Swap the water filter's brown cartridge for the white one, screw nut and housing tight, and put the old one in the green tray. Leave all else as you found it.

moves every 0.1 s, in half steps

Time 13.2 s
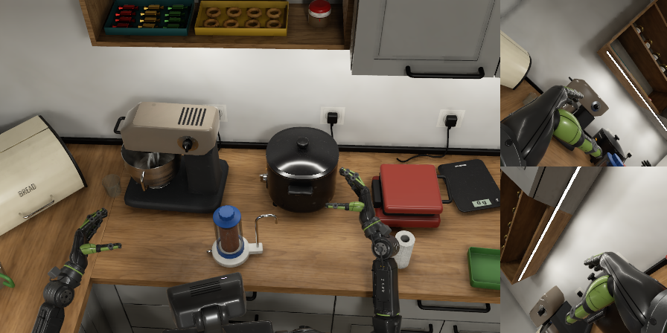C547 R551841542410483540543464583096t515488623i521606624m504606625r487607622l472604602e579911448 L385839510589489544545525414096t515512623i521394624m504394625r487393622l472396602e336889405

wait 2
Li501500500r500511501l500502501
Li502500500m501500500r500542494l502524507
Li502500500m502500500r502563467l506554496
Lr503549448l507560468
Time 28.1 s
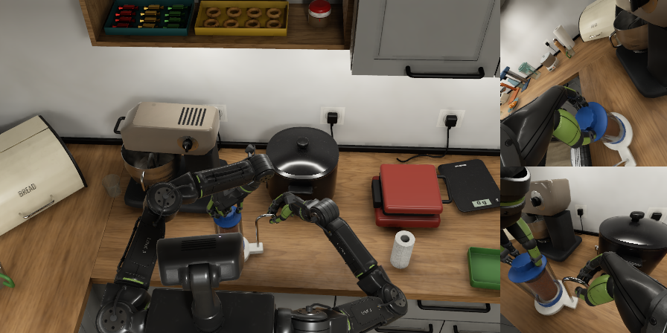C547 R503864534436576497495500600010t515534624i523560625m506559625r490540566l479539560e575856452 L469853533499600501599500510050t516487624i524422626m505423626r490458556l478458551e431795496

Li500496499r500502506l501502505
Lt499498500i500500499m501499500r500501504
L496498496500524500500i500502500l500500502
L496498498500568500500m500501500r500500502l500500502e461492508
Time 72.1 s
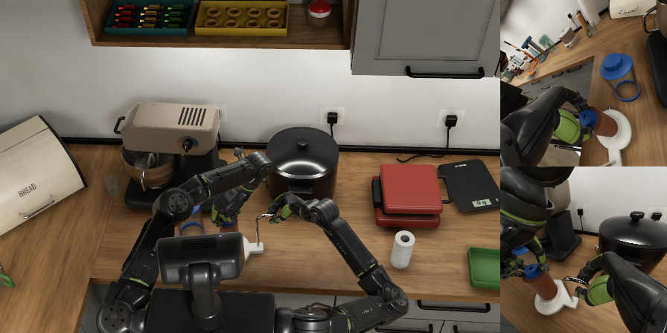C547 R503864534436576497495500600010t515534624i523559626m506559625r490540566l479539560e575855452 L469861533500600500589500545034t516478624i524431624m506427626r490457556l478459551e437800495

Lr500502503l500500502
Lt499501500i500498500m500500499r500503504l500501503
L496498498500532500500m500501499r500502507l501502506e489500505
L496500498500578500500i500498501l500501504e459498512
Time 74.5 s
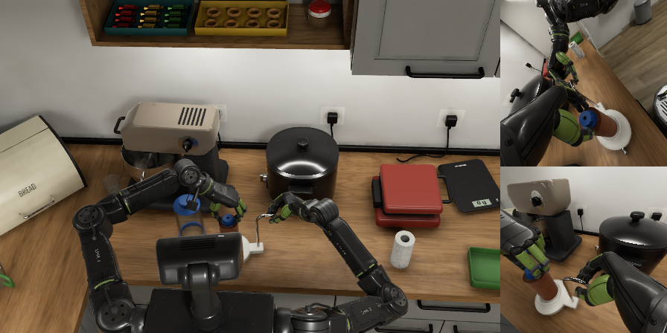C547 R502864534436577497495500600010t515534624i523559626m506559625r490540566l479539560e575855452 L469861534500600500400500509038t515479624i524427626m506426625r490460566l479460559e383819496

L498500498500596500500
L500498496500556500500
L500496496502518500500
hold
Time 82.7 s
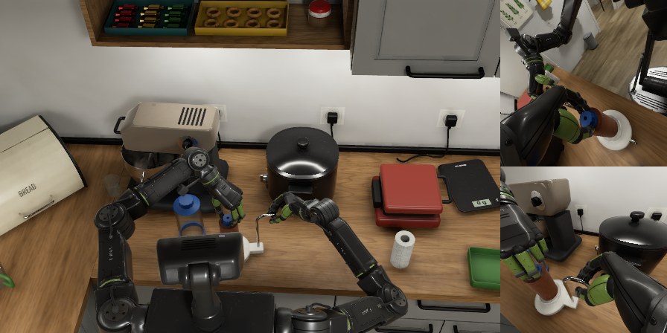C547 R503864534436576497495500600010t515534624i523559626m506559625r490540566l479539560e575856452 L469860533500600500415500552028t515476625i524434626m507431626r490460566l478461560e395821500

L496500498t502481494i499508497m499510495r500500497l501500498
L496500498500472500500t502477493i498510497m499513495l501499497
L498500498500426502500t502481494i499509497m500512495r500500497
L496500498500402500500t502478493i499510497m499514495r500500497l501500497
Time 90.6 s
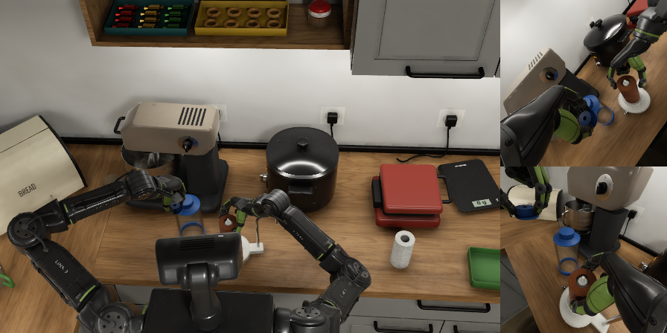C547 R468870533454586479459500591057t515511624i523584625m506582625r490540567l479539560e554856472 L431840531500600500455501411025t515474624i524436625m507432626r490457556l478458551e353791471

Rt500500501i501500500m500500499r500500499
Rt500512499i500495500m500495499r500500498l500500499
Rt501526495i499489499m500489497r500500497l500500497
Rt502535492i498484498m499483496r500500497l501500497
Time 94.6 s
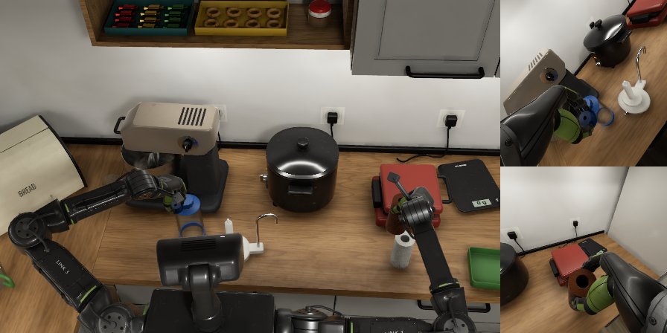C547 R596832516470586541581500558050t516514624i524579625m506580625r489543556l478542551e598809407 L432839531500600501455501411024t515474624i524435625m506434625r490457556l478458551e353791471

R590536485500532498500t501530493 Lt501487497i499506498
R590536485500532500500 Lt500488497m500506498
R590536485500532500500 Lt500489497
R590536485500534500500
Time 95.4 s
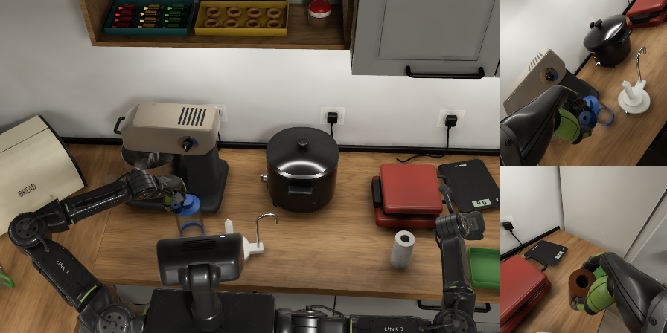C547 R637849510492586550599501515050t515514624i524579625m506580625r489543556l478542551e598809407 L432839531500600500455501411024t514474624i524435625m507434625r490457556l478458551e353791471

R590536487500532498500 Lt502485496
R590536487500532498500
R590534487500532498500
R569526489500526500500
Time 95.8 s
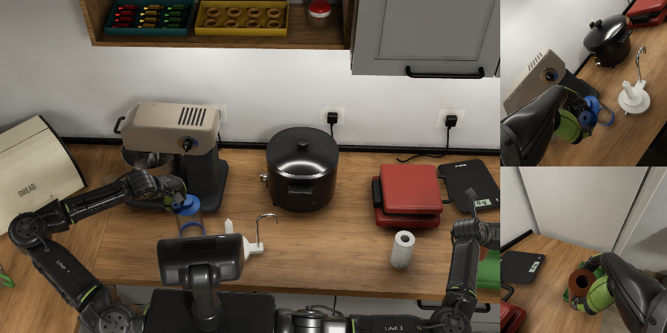C547 R658858508504586551600500491050t515514624i524579625m506580625r489543556l478542551e599821415 L432839531500600501455501411024t515474624i524435625m507434625r490457556l478458551e353791471

R531512495
hold
hold
R496494498500500498500
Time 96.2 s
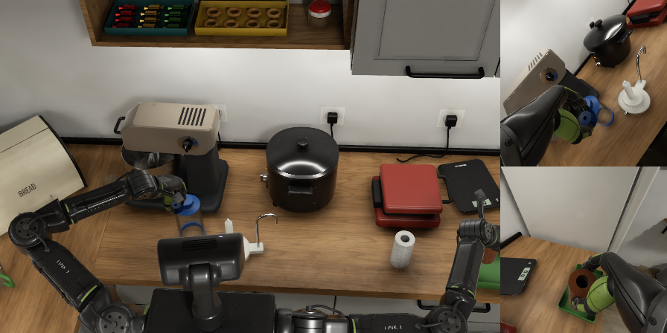C547 R662860507507586550599500486050t515514624i524579625m506580625r489543556l478542551e598824418 L432839531500600500455501411024t515474624i524435625m507434625r490457556l478458551e353792471

hold
hold
R496496498
R502498496500502500500
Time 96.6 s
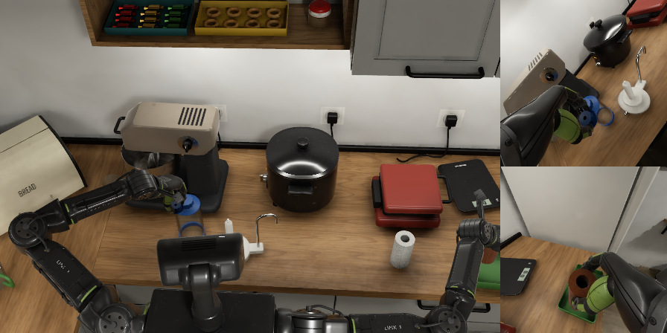C547 R662860507507586550599500486050t515514624i524579625m506580625r489543556l478542551e598824418 L432839531500600500455501411024t515474624i524435625m507434625r490457556l478458551e353791471

R533508493500512500500
R563522490500522500500
R567528488500524500500
R555524491500520498500
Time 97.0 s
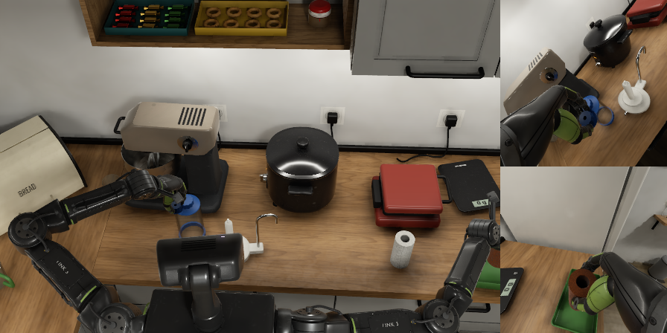C547 R673865506513586549596501473050t515514624i524579625m506580625r489543556l478542551e596830427 L432839531500600501455501411024t515474624i524435625m507434625r490457556l478458551e353791471

R531510493500512498500
R509500495
hold
hold
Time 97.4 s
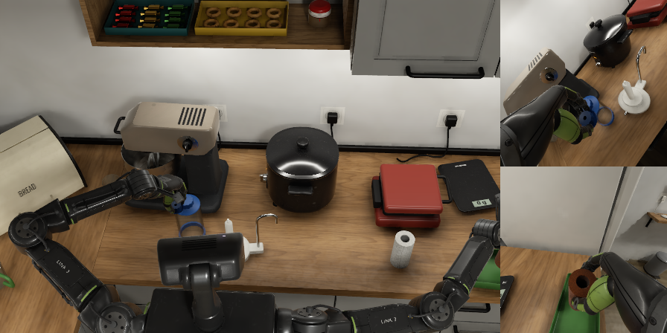C547 R678867505516586548595500469050t515514624i524579625m506580625r489543556l478542551e595831432 L432839531500600500455501411024t515474624i524435625m507434625r490457556l478458551e353792471

hold
R498496500500502500500
R496508500
R496528498
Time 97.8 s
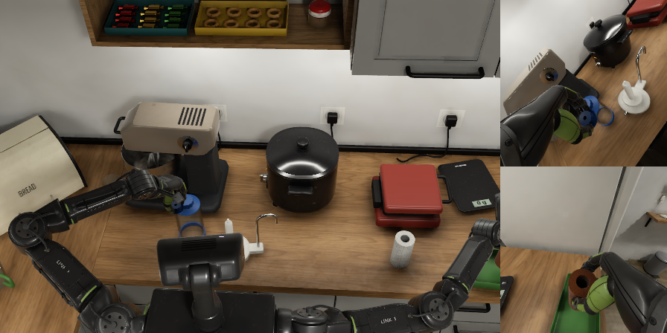C547 R678867506516586548595500468050t515514624i524579625m506580625r489543556l478542551e595831432 L432839531500600500455501411024t515474624i524435625m507434625r490457556l478458551e353791471

R496540496
R498538496
R498532498
R496526498
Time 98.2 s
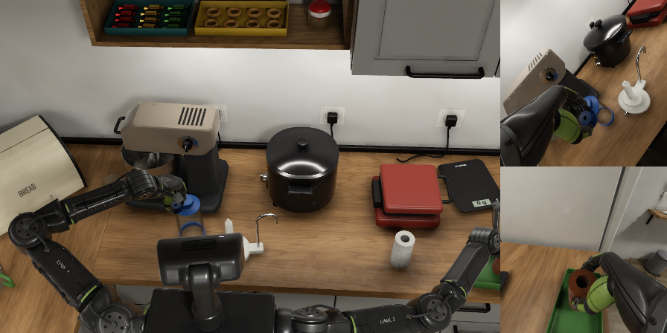C547 R678876505516586548595500468050t515514624i524579625m506580625r489543556l478542551e594834433 L432839531500600500455501411024t515474624i524435625m507434625r490457556l478458551e353792471

R496516498t503530493i498487498 Lt502484496m499506499
hold
R496498498
hold
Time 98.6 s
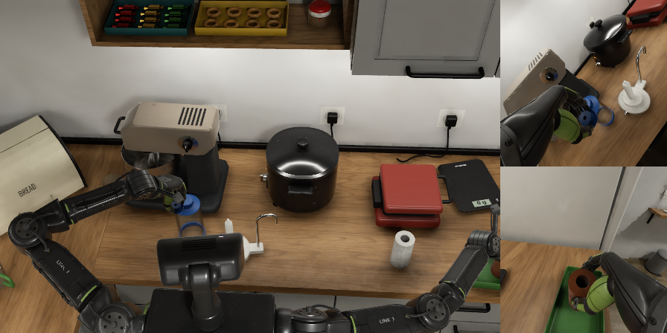C547 R678879505516586548595500468050t515514624i524579625m506580625r489543556l478542551e594835433 L432839531500600500455501411024t515473624i524435625m506434626r490457556l478458551e353792471

Lt502486496
Rt501516497i499493499m500491498 Lt502487497m500506498
R498496498t499500500i500499500m500499500
Rt500498500i500502500m500502500 Lt501488497
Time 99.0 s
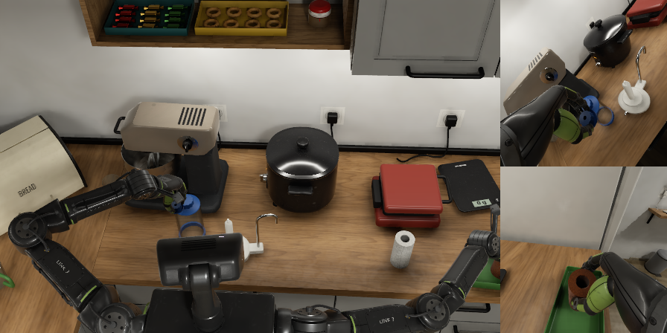C547 R678879505516586548595500468052t515513624i524579625m506580625r489543556l478542551e594835433 L432839531500600500455501411024t515474624i524435625m506434626r490457556l478458551e353791471

Rt500497500i500504500m500504500 Li499507498m500505498
Rt500491500i500511500m500511500r500499502l500499501
Rt500485500i500516500m500515500r501496503l501497503
Rt500489500i500510500m500509500r500499505l500499504
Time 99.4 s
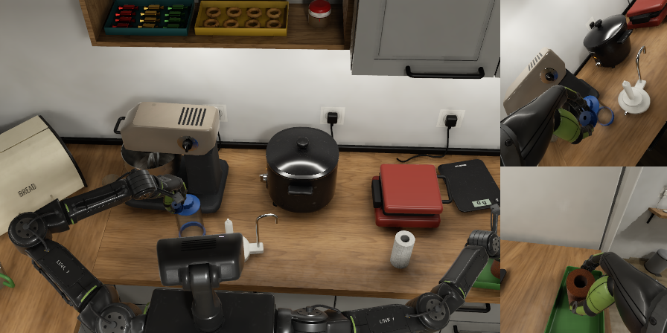C547 R678879505516586548595500468073t515503625i524591626m506591626r490541557l478540552e593835433 L432839531500600500455501411024t515474624i524435625m506434625r490457556l478458551e353791471

Rt500496500r500499504l501499503
Rr500501505l501499505
hold
Rr500501503l500500504
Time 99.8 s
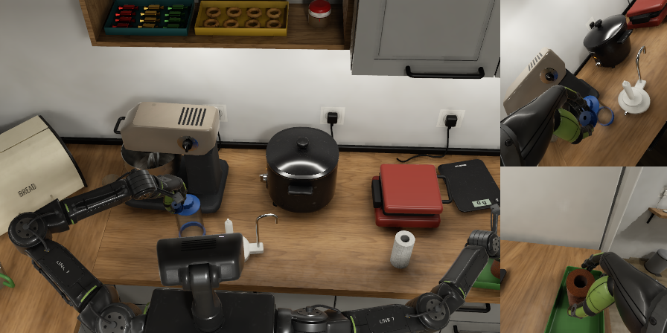C547 R678879505516586548595500468081t515499625i524594626m506595626r490541563l479539558e593835433 L432839531500600500455501411024t515474624i524435625m506434625r490457556l478458551e353791471

Rr500500502l500500502
hold
R496494496r500499501 Lt500487496
R495484489
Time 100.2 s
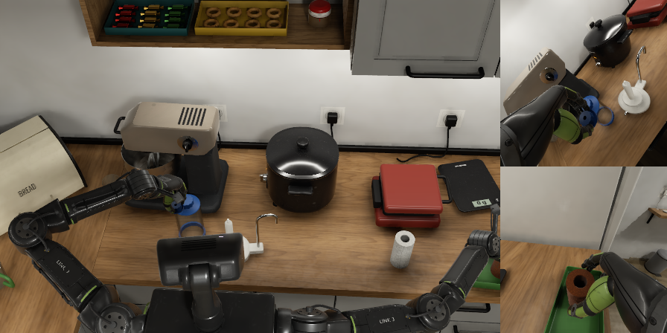C547 R677879505516586548595500468081t515499625i524594626m506595626r490541566l479539560e594835433 L432839531500600500455501411024t515474624i524435625m506434625r490457556l478458551e353791471

R492466479
R483448472500498500500 Lt501485496i498508498m500507498
R469434471500494500500 Lt502482495i498509497m500508497
R450438481502486500500 Li498510497
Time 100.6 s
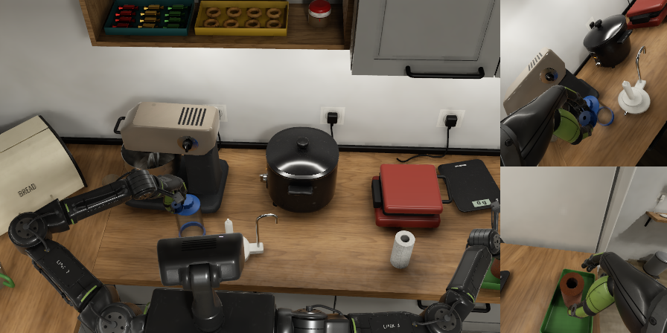C547 R673868500516586548595499470080t515499625i524594625m506595626r490540566l479539560e597829422 L432839531500600500455501411024t514473624i523435625m506434625r490457556l478458551e353792471

R428452497502476500500
R412466512500468500500 Lt502481495
R406472517500466502500 Lm500508497
R404476519500466502500
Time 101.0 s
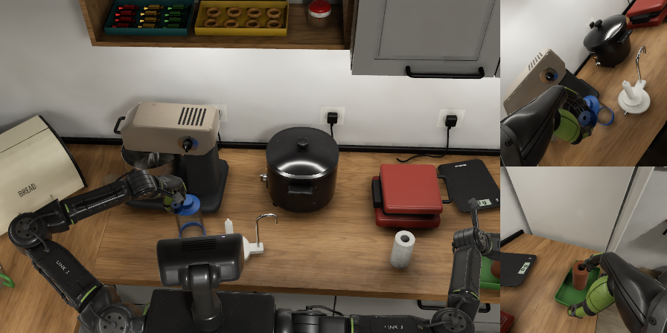C547 R655861503505586551600499492080t515499625i524594625m506595626r490540566l479539560e599814410 L432839531500600500455501411024t514473624i523435625m506434625r490457556l478458551e353792471

R404484517500468502500 Lt502482495
R404492517500468502500
R406500517500466502500
R406506517500464502500 Lt502483496i499509498m500507498
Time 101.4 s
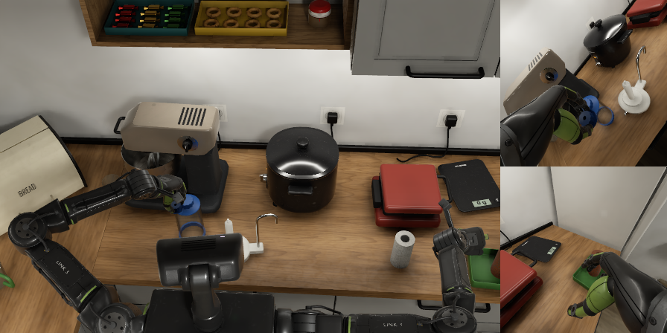C547 R635860507492586550599500516080t515499625i524594625m506595626r490540566l479539560e598804405 L432839531500600500455501411024t514473624i523435625m506434625r490457556l478458551e353791471

R408514517502466500500 Lt502484496
R410518517502468500500
R416520516500470500500 Lt502485496i499508497m500507498
R426518513500474500500 Lt502487497i499507498m500506498
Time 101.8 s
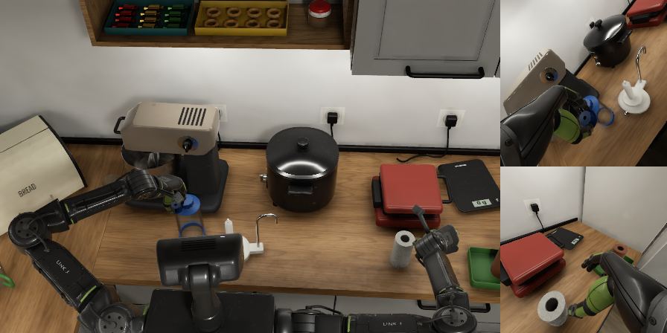C547 R616865511481586547593499538080t515499625i524594625m506595626r490540566l479539560e597802404 L432839531500600500455501411024t514473624i524435625m507434626r490457556l478458551e353791471

R437516510500478502500 Lt501488497m500505498
R455510508500484502500
R478504504 Lt501488497
hold
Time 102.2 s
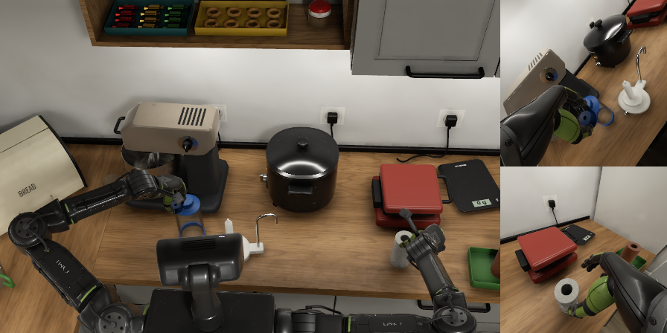C547 R608867512476586545589500546080t515499625i524594625m506595626r490540566l479539560e598804405 L432839531500600500455501411024t515474624i524435625m507433625r490457556l478458551e353791471

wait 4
R496496498
hold
hold
R498496498
hold
R496498500t500503500i500497500m500497500
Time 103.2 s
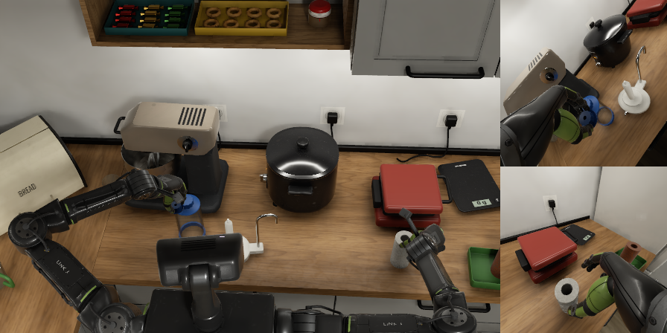C547 R608867512476586545589500546080t515499625i524594625m506595626r490540566l479539560e598804405 L432839531500600500455501411024t515474624i524435625m507433625r490457556l478458551e353791471

R489512505t500508501i500496501m500496500l500500499
R481528510t500503500i500498500m500498500l501500500
R479536514t500509500i500495500m500495499r500500499l500500499
R480536516t500498499i500500499m500500499r500500501l500500501
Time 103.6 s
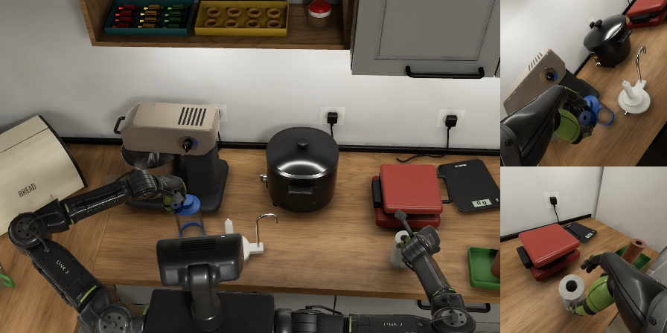C547 R605872515476586545589501546070t515505625i524590626m506590625r490540566l479539559e598809407 L432839531500600500455501411024t515474624i524435625m507433625r490457556l478458551e353791471

R487530515m500501500r500500501
R489524511
R491518507i500501500
R493514507 Lt502487497
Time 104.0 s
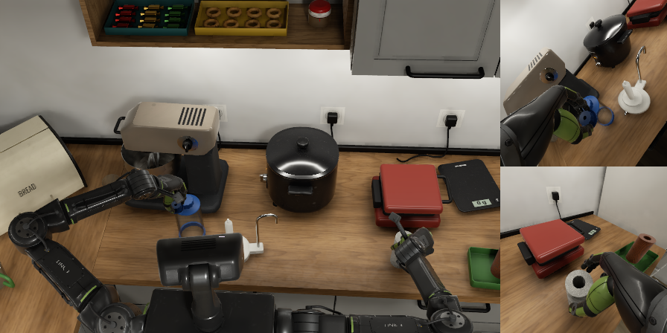C547 R603878518476586545589501546074t515503624i524591625m506591625r490540566l478539560e599816410 L432839531500600500455501411024t515474624i524435625m507433625r490457556l478458551e353791471

R496508504
hold
hold
hold
Rt500513500i500487500m500488500
